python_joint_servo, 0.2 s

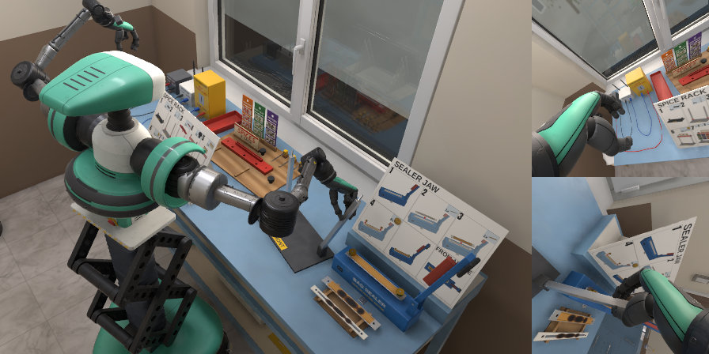R joints 89 85 -95 104 41 -89 36, 404 -569 223, -46 -52 -72, 85 -49 -19, 10, tips 15 33 124, 24 57 126, 6 59 125, -10 43 56, -22 42 51. L joints 77 88 -39 102 87 -88 14, 438 449 463, -1 1 -100, -100 0 1, 44, tips 15 -17 125, 24 -76 125, 6 -76 125, -10 -40 66, -21 -39 59. Torso joints 295. Base. Camera -627 -939 1317, 62 42 -66, 59 -81 4
right.servo_j([1.548, 1.479, -1.660, 1.820, 0.718, -1.552, 0.625])
right.gripper.move(0.010)
right.move_thumb(0.015, 0.033, 0.124)
right.move_index(0.024, 0.057, 0.126)
right.move_middle(0.006, 0.059, 0.125)
right.move_ring(-0.010, 0.043, 0.056)
right.move_little(-0.022, 0.042, 0.051)
left.servo_j([1.347, 1.532, -0.675, 1.788, 1.527, -1.538, 0.237])
left.gripper.move(0.044)
left.move_thumb(0.015, -0.017, 0.125)
left.move_index(0.024, -0.076, 0.125)
left.move_middle(0.006, -0.076, 0.125)
left.move_ring(-0.010, -0.040, 0.066)
left.move_little(-0.021, -0.039, 0.059)
torso.move(0.295)
base.move(0.000, 0.000, 0.000)

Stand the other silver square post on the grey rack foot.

right.servo_j([1.540, 1.477, -1.664, 1.854, 0.679, -1.578, 0.661])
right.gripper.move(0.000)
right.move_thumb(0.019, 0.058, 0.114)
right.move_index(0.021, 0.041, 0.119)
right.move_middle(0.006, 0.051, 0.122)
right.move_ring(-0.010, 0.042, 0.056)
right.move_little(-0.022, 0.042, 0.050)
left.servo_j([1.347, 1.533, -0.675, 1.788, 1.527, -1.538, 0.237])
left.move_thumb(0.015, -0.018, 0.124)
left.move_ring(-0.010, -0.040, 0.065)
left.move_little(-0.021, -0.039, 0.060)
